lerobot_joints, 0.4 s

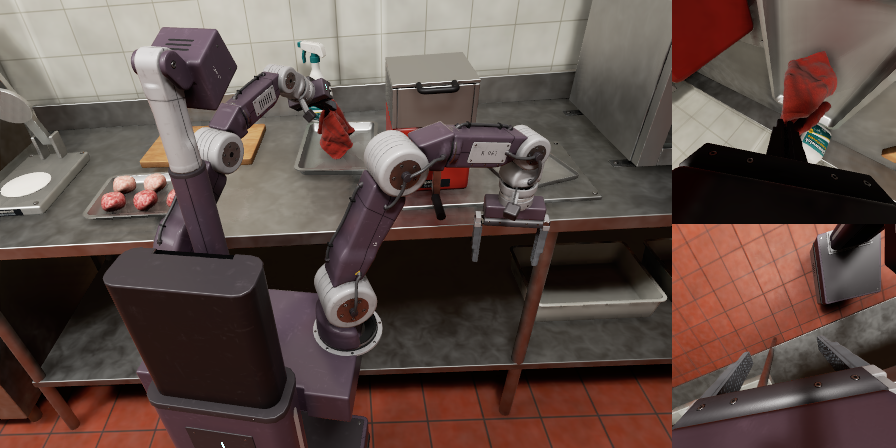R joints 63 15 88 0 77 -63, 224 -508 921, 0 0 -100, 0 100 0, 110. L joints -21 38 42 0 45 27, 675 -50 1063, 76 -29 -59, 7 93 -36, 3. Torso joints 473. Camera -592 -340 1610, 78 19 -60, 18 -98 -7
{"right_j1.pos": 63.0, "right_j2.pos": 14.9, "right_j3.pos": 88.1, "right_j4.pos": 0.0, "right_j5.pos": 77.0, "right_j6.pos": -63.0, "right_grip.pos": 100, "left_j1.pos": -21.1, "left_j2.pos": 38.4, "left_j3.pos": 42.0, "left_j4.pos": -0.2, "left_j5.pos": 45.5, "left_j6.pos": 27.0, "left_grip.pos": 3, "t1.pos": 473.1}

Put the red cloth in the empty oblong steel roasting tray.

{"right_j1.pos": 63.0, "right_j2.pos": 14.9, "right_j3.pos": 88.1, "right_j4.pos": -0.1, "right_j5.pos": 77.0, "right_j6.pos": -63.0, "right_grip.pos": 100, "left_j1.pos": -21.0, "left_j2.pos": 43.3, "left_j3.pos": 43.9, "left_j4.pos": -0.1, "left_j5.pos": 43.4, "left_j6.pos": 26.7, "left_grip.pos": 5, "t1.pos": 473.1}
